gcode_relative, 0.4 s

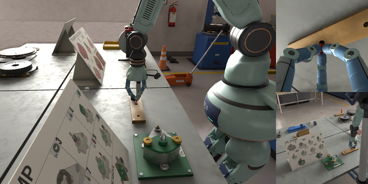R 383 -79 55, 0 -1 -100, 79 61 -1, 6, tips 0 -10 146, 9 5 146, -11 6 146. Base. Camera 416 678 456, -5 -89 -45, -100 4 2

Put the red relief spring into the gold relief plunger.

G91 G1 X-10.1 Y40.6 Z47.7 A0.0 B-0.1 C-0.7 S0.0
M100 (thumb) 0.0 1.2 -0.3
M100 (middle) 1.0 -0.1 0.0
